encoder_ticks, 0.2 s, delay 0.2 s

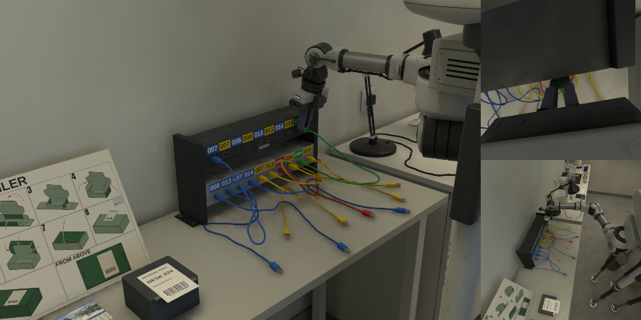R joints 66 92 -88 82 -92 79 -166, 825 -251 960, 25 1 -97, 3 -100 -1, 13. Torso joints 665. Camera -182 848 1457, 71 -59 -38, -65 -76 -3
2805,3093,1050,2980,1006,2942,159,13,665

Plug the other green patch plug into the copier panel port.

2824,3091,1053,3011,992,2918,173,0,665
